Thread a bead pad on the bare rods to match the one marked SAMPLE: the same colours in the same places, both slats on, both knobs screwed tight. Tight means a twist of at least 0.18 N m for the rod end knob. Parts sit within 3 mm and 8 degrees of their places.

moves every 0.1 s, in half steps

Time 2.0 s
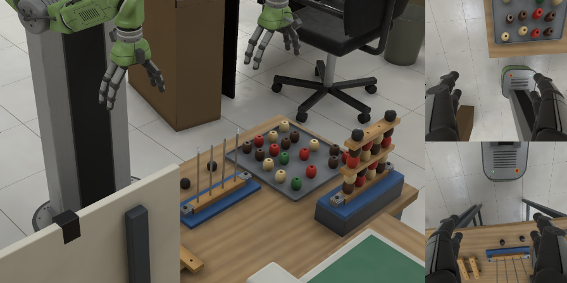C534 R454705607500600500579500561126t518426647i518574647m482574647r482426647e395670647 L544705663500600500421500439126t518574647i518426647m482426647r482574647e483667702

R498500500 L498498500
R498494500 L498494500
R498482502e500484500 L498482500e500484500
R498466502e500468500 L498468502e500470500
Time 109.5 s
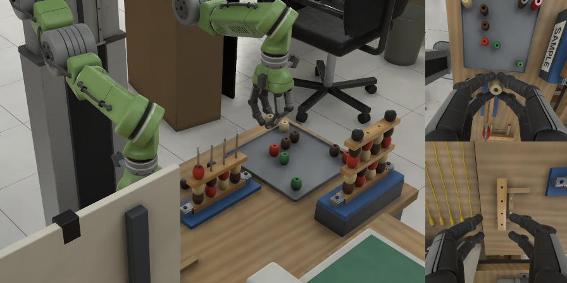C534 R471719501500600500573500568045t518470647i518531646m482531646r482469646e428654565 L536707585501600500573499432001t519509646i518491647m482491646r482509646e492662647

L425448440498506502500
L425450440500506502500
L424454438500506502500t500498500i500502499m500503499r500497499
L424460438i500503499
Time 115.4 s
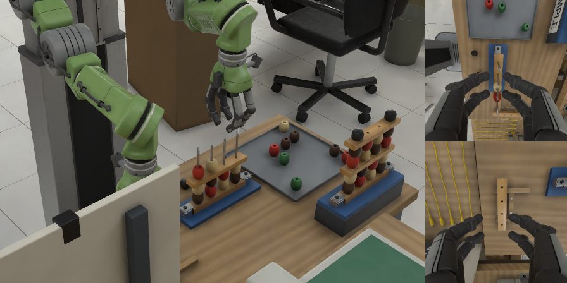C534 R470719500500600500573500568045t518470647i518531646m482531646r482469646e428654565 L515699572500600499569499428022t519519647i518481647m482481646r482519646e487657642

L569512583
L567522582502496500500
L562538578
L560550575502496500500
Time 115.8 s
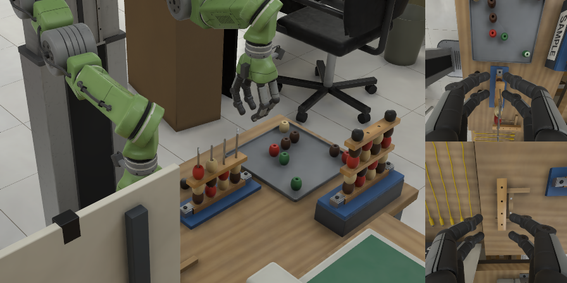C534 R471719501500600500573500568045t518470647i518531646m482531646r482469646e428654565 L530704589499600499571500429022t519519647i518481647m482481646r482519646e488661651

L557558571
L555562570502496498500
L554564568
L554564568500496498500
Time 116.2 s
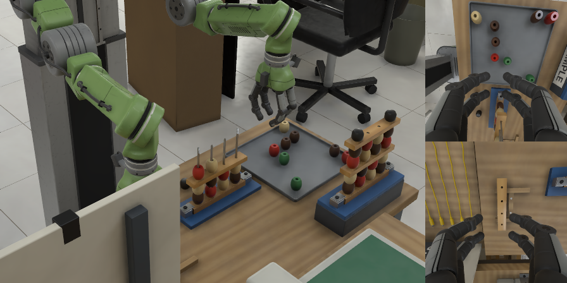C534 R471719501500600500573500568045t518470647i518531646m482531646r482469646e428654565 L542717604499600500573501431022t519519647i518481647m482481646r482519646e487667657

L552562564
L546562557500498498500
L536560546
L524556530
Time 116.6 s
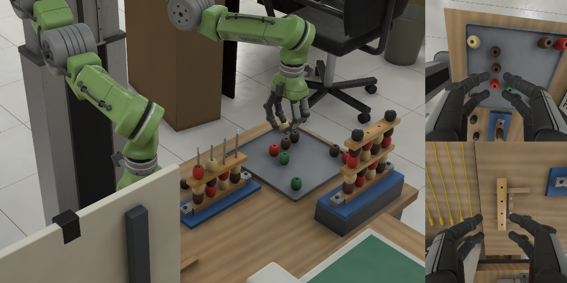C534 R471719501500600500573500568045t518470647i518531646m482531646r482469646e428654565 L552731616499600499574501433022t519519647i518481647m482481646r482519646e489671659

L511546514
L503530506
L498516500
L498504500500498498500
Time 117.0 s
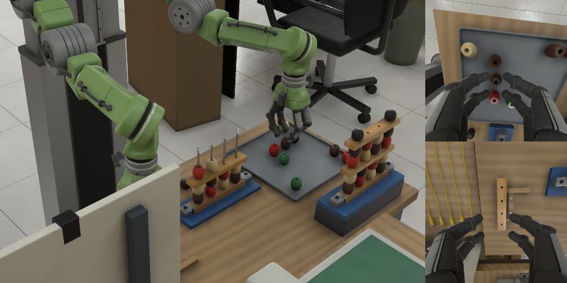C534 R471719501500600500573500568045t518470647i518531646m482531646r482469646e428654565 L554738617499600500574500433022t519519647i518481647m482481646r482519646e489672659

L498500500
hold
hold
hold
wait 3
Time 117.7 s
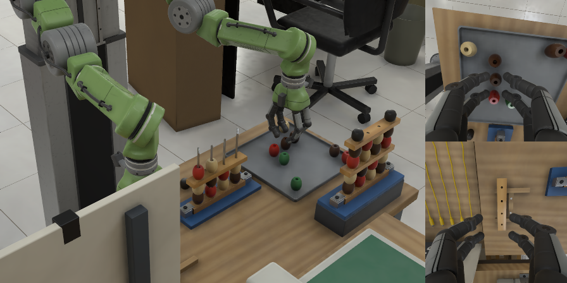C534 R471719501500600500573500568045t518470647i518531646m482531646r482469646e428654565 L554738617500600500574500433022t519519647i518481647m482481646r482519646e489672659

L498514500t500495500i500505500m500504500r500495500
L498528500
L498532500t500495500i500505500m500504500r500495500
L498524502t500495500i500505500m500505500r500495500
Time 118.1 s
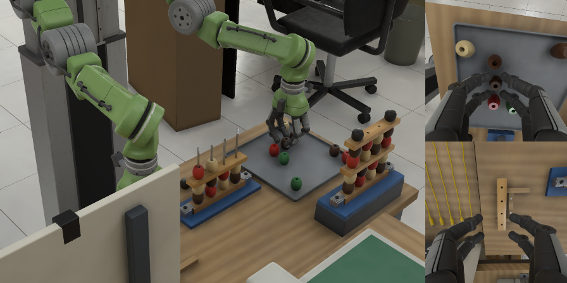C534 R471719501500600500573500568045t518470647i518531646m482531646r482469646e428654565 L553743617500600500574500433012t519514647i518486647m482484646r482514647e489673659

L498512502t500495500i500505500r500495500
L498504500m500505500
L498500500t500498499i500503499m500503499r500497499
Lt499500500i500501500m500502500r500499500
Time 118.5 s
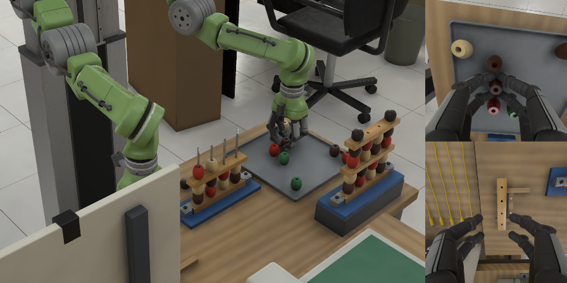C534 R471719501500600500573500568045t518470647i518531646m482531646r482469646e428654565 L553745617500600500574500433003t519509646i518490647m482489646r482510647e489673659

Lr500499500
L500496502i500501500
L500486502m500501500
L498472500t501499500m500502500
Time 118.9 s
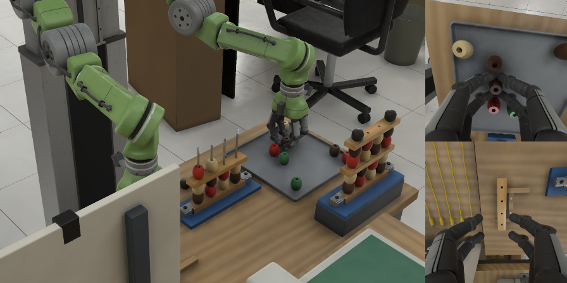C534 R471719501500600500573500568045t518470647i518531646m482531646r482469646e428654565 L553744617500600500574500433004t518510647i518490647m482489647r482510647e489673659

L493448493
L485428484500502500500r500498499
L470420469i500502499
L457422451500502502500
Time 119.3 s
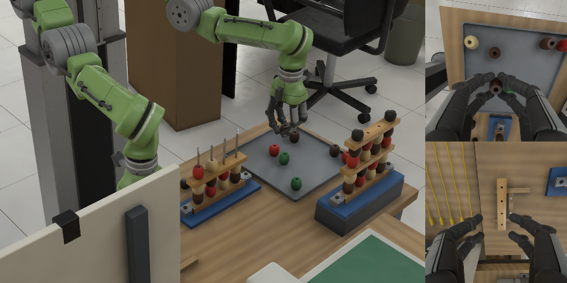C534 R471719501500600500573500568045t518470647i518531646m482531646r482469646e428654565 L550730613501600499574499433003t519509647i518490647m482490647r482510647e487671659

L449426440500504502500e501488484
L446428436r500497500
L446428436500504502500t499500500
L446428436500504502500r500497499
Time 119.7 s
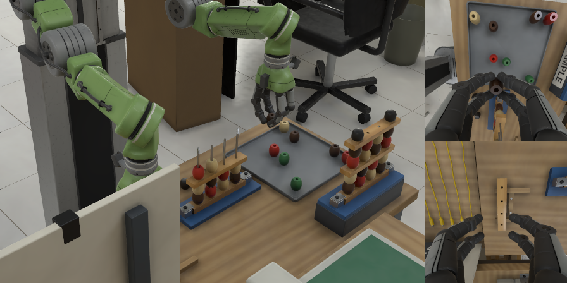C534 R471719500500600500573500568045t518470647i518531646m482531646r482469646e428654565 L539715600501600500572499431003t519509647i518490647m482490647r482510647e487667656

L446430436500504502500
L444434435500504502500
L441444429500504502500m500502499
L436458424500504502500
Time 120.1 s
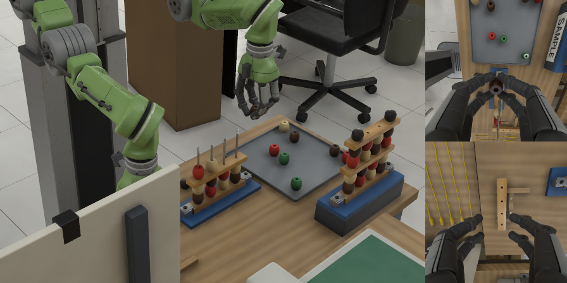C534 R471719501500600500573500568045t518470647i518531646m482531646r482469646e428654565 L528701586501600500570500429003t518510647i518490647m482490647r482510647e488660649

L436474424498504502500t500500499
L439488429
L449496440498502500500
L460498454
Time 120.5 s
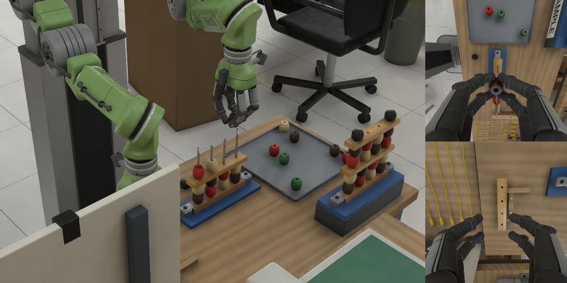C534 R471719500500600500573500568045t518470647i518531646m482531646r482469646e428655565 L515698570501600500569500427003t518510646i518490647m482490647r482510647e488656640

L473498470
L483498483
hold
L498498500t501499500
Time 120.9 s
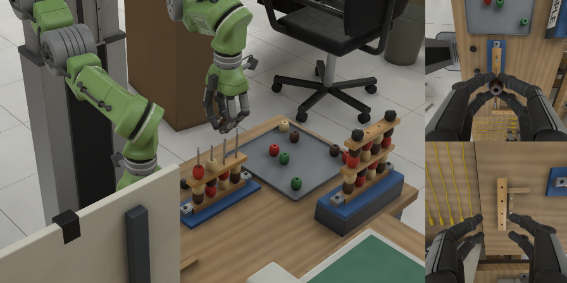C534 R470719500500600500573500568045t518470647i518531646m482531646r482469646e428655565 L511698565500600500568500427003t518510646i518490647m482490647r482510647e487655636

L500498502500502500500t501499501
hold
Lr500497498
Lt499500500
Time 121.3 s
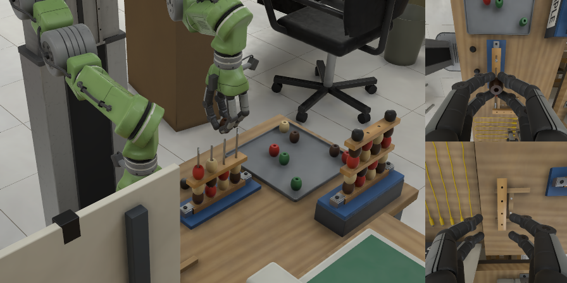C534 R470719500500600500573500568045t518470647i518531646m482531646r482469646e428655565 L511698565500600500568500426003t519509647i518490647m482491647r482510647e487655636

hold
hold
L499502504t500500499
L499506504
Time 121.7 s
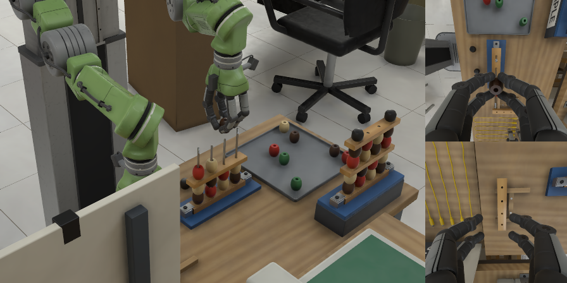C534 R470719500500600500573500568045t518470647i518531646m482531646r482469646e428655565 L511698565500600500568500427003t518510647i518490647m482491647r482509646e487655636

L501516504r500497499
L501522504i500502500
L500524502
L498524502r500497500
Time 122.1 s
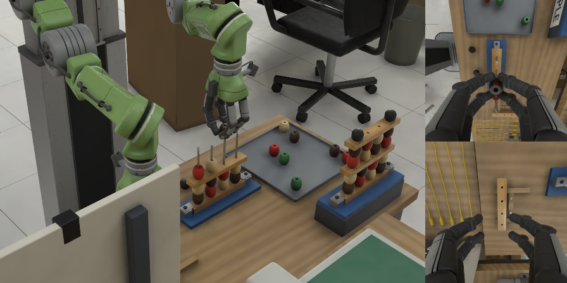C534 R470719500500600500573500568045t518470647i518531646m482531646r482469646e428655565 L511703565500600500568500427003t518510646i518491647m482491647r482509646e487657637

L498530502
L498540502
L501556504t500499500
L501564504
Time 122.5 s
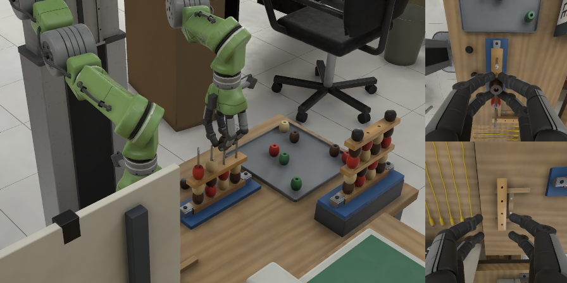C534 R470719500500600500573500568045t518470647i518531646m482531646r482469646e428655565 L511712565500600501568500426003t518510646i518491647m482491647r482509647e487661638

L500554502498500500500i500501499
L500536502
L498518502
Li500502499m500501499
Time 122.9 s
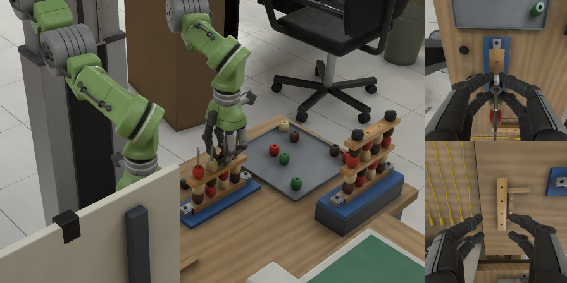C534 R471719500500600500573500568045t518470647i518531646m482531646r482469646e428655565 L511720565500600500568500427003t519510646i518490647m482491647r482509647e487664639

hold
Lr500498498
Lt500502500i500499499m500499499r500501498
Lt500509500i500492499m500492499r500508498
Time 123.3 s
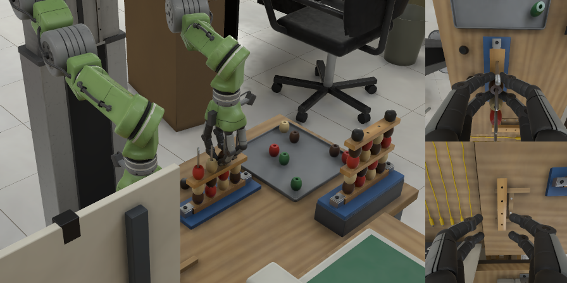C534 R470719500500600500573500568045t518470647i518531646m482531646r482469646e428655565 L511720565500600500568500426004t519510646i518490646m482490646r482510646e486664639

Lt500511500i500489499m500489499r500510499
Lt500507500i500490500m500491501r500509500
Lt500502500i500496501m500496501r500504501
L500498502r500501501
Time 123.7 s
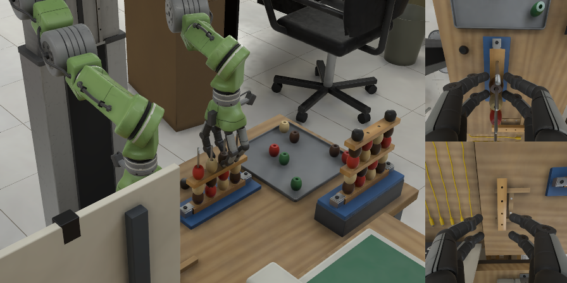C534 R470719500500600500573500568045t518470647i518531646m482531646r482469646e428655565 L511720565500600500568500426023t519520647i518480646m482480646r482520646e486664639

Li500501501r500500501
hold
L498494502
L498484502
L501470504
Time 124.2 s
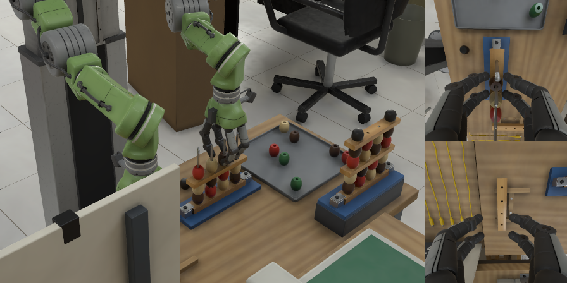C534 R470719500500600500573500568045t518470647i518531646m482531646r482469646e428655565 L511718565500600500568500426023t519519647i518481647m482480646r482519646e486663639

L501444504
L503422506
L516418524
L532430545502502502500
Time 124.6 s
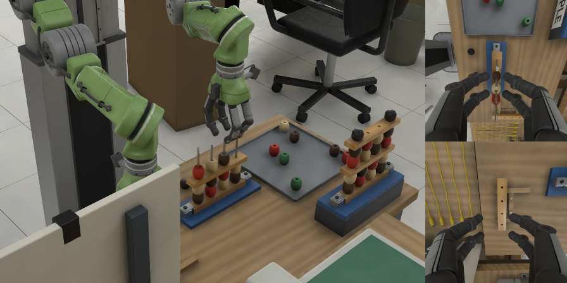C534 R470719500500600500573500568045t518470647i518531646m482531646r482469646e428655565 L513703568500600499568499426022t519519647i518481647m482480646r482519646e487658639

Re502498498 L550460568502506502500e509496531
L563492582502508500500
L566522588502508500500
L563540584502508500500
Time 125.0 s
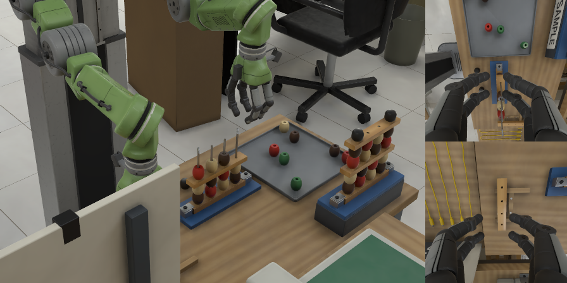C534 R471719501500600500573500568045t518470647i518531646m482531646r482469646e428654565 L526703585500600500563500423023t519519647i518481647m482480646r482519646e488660648

L556558576502508500500
L548570569500508500500
L546578565500510500500
L545580561500510498500
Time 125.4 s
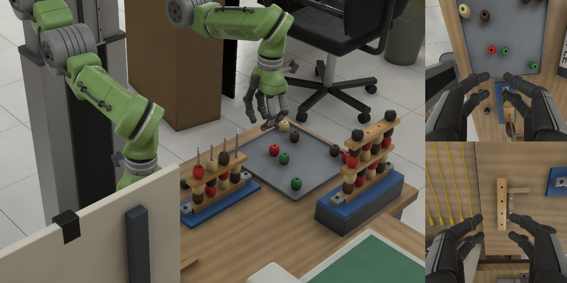C534 R471719500500600500573500568045t518470647i518531646m482531646r482469646e428654565 L537718599499600500558500419022t519519647i518481647m482480646r482519646e487668655

L544578557502508498500
L538574552502506498500
L527566538500504498500
L514558524
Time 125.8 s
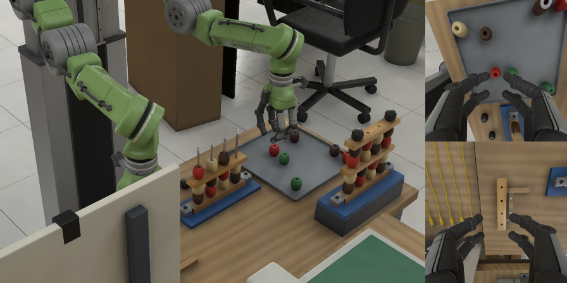C534 R471719501500600500573500568045t518470647i518531646m482531646r482469646e428654565 L545733608499600500555501416022t519519647i518481647m482480646r482519646e487673659

L506542509499502496500
L501526504
L498510500
hold
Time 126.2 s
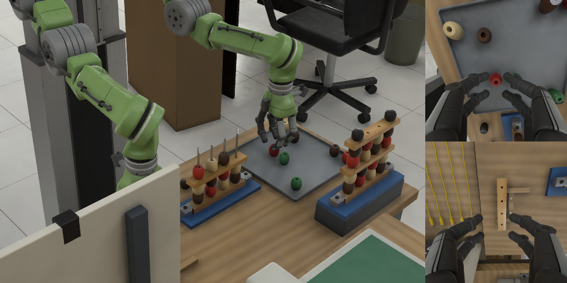C534 R471719501500600500573500568045t518470647i518531646m482531646r482469646e428654565 L545738609500600500554500416022t519519647i518481647m482480646r482519646e486674659

hold
hold
L498514500t500495500i500505500m500504500r500496500
L498528500
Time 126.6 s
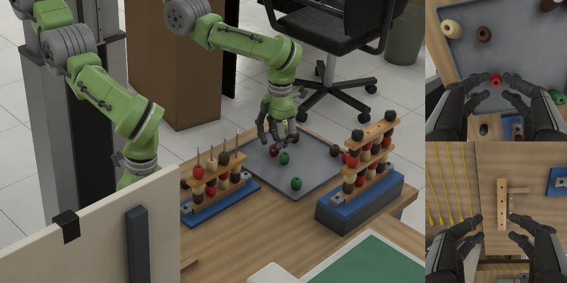C534 R471719501500600500573500568045t518470647i518531646m482531646r482469646e428654565 L545740609500600500554500416018t519517647i518483647m482482646r482518646e486674659

L498532502t500495500i500506500m500504500r500496500
L498526502t500495500i500506500m500504500r500496500
L498514502t500495500i500505500m500504500r500496500
Lm500504500r500496500
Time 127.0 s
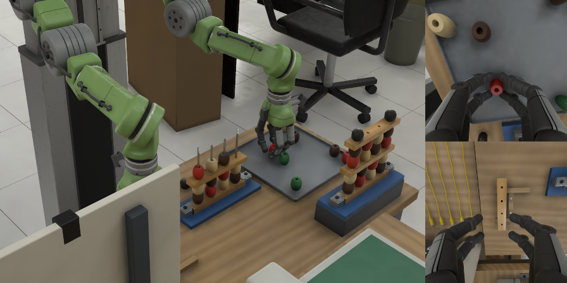C534 R471719501500600500573500568045t518470647i518531646m482531646r482469646e428654565 L545745609500600500554500416005t519510647i518489647m482487646r482513646e486675659

Lm500504500r500496500
Lt500498499i500505498m500503499r500497499
Lt500498499
L500496500t500497499i500506498m500502499r500497499
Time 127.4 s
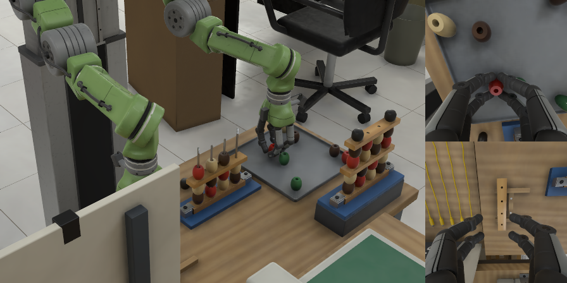C534 R471719501500600500573500568045t518470647i518531646m482531646r482469646e428654565 L545745609500600500554500416000t519509646i518492646m482490646r482511646e486675659

L500484500i500503499r500497499
L498468500i500503499
L493444497500498500500
L488422488
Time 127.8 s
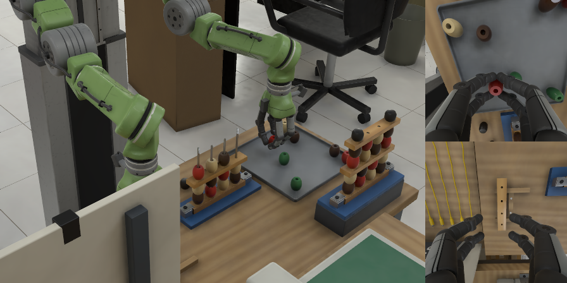C534 R471719501500600500573500568045t518470647i518531646m482531646r482469646e428654565 L544736608501600500555499416000t519508646i518493646m482490646r482510646e486674660

L474414466500494502500
L460416444500492502500
L452420433500492502500
L449424430500490502500
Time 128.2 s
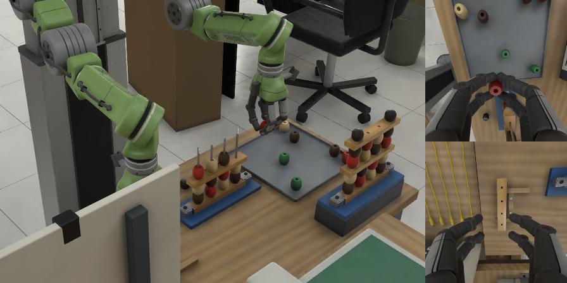C534 R471719501500600500573500568045t518470647i518531646m482531646r482469646e428654565 L536718596501600499559499420000t519508646i518493646m482490646r482510646e486669656

L447428428500490502500
L447428430500490502500
L448428432500490502500
L450432436500490502500
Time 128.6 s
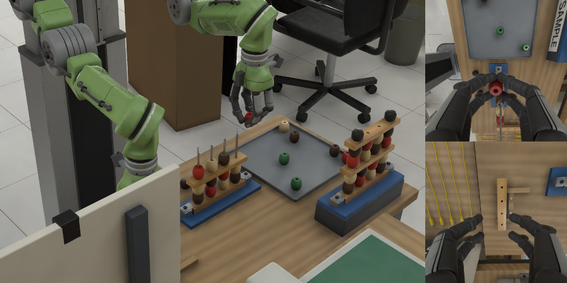C534 R471719501500600500573500568045t518470647i518531646m482531646r482469646e428654565 L525703581500600500565500424000t519508646i518493646m482490646r482510646e488662648

L458446444
L466462455500496500500
L477484472500496500500
L487500486
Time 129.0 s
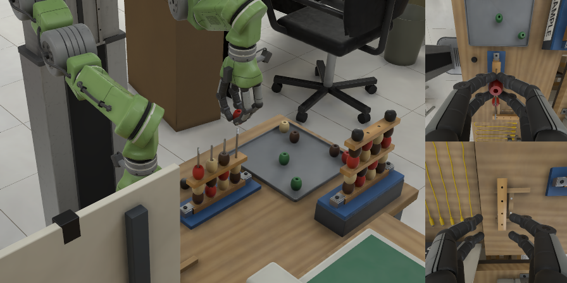C534 R470719500500600500573500568045t518470647i518531646m482531646r482469646e428654565 L518697573501600501568500427000t519508646i518493646m482490646r482510646e489656641

L495504497
hold
L500500502498500500500
hold
